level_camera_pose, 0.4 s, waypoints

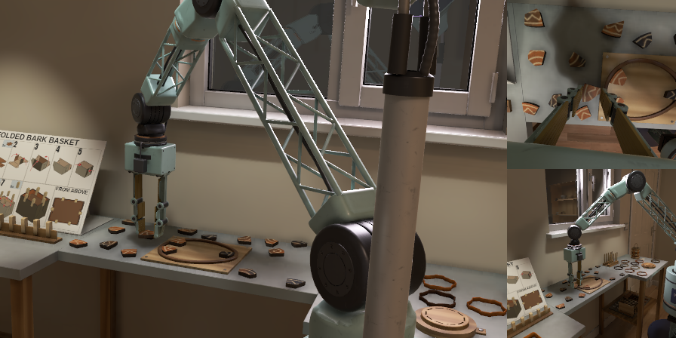R -271 524 1633, 0 100 1, 93 1 -38, 46. Base. Camera 586, 1 21 98, 100 -5 0
R432631658500600501593501462046 B500500500

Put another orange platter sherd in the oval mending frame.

R443630648500600500597500526042
